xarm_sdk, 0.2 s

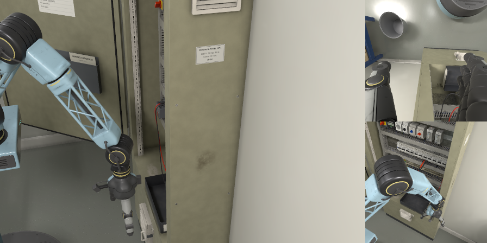R 523 -366 345, 0 0 -100, 0 100 0, 152, tips 0 -92 176, 30 90 178, 0 90 178, -30 90 178. Camera 390 -1497 1465, 25 80 -55, 96 -29 1
arm.set_servo_cartesian([522.8, -366.3, 345.0, -180.0, 0.0, 180.0])
arm.set_gripper_position(850)
arm.move_thumb(0.0, -92.3, 176.1)
arm.move_index(30.3, 90.1, 178.2)
arm.move_middle(0.0, 90.1, 178.2)
arm.move_ring(-30.3, 90.1, 178.2)

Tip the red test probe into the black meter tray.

arm.set_servo_cartesian([522.2, -366.2, 363.9, -180.0, 0.0, 180.0])
